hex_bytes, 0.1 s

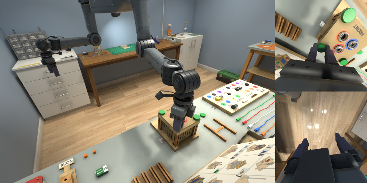R -653 392 913, 0 100 0, -76 0 65, 94. L 147 425 380, 0 100 0, 58 0 82, 28. Base. Camera 565, -3 54 84, 100 5 0

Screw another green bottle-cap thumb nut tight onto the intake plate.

8008008008008008000008008008008017FEAE9CBD800800800
